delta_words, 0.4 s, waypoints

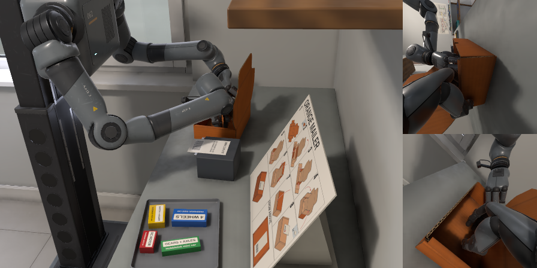R 28 757 1330, 10 99 -6, 26 3 96, 29, tips 17 24 123, 26 70 125, 6 69 125, -13 40 67. L 106 734 1454, 72 63 -29, 35 3 94, 3, tips 12 -39 120, 25 -59 123, 6 -58 121, -14 -43 57. Base. Camera 778, -3 50 86, 100 5 0

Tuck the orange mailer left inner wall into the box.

R right 2 down 11 tipnear 1 open 8t500500500i501516502m500500500r500500500 L right 2 down 26 near 3 tipaway 1 ccw 1 tipleft 1 close 3t509471486i499515493m500511495r500500500 B500500500
